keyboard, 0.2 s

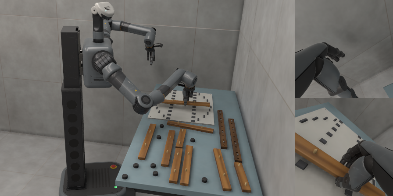R 274 760 1821, 0 100 3, 18 -3 98, 30, tips 17 23 123, 26 70 125, 6 70 124, -14 43 56. L 60 648 2331, 0 100 0, -9 0 -100, 96, tips 17 13 122, 29 -106 123, 6 -107 125, -18 -107 121. Base. Camera 814, 2 38 93, 100 -4 0

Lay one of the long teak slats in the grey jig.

R> a1 f7 w8 q1 x15 thumb 0 4 -1 index -1 -1 0 middle 0 -1 0
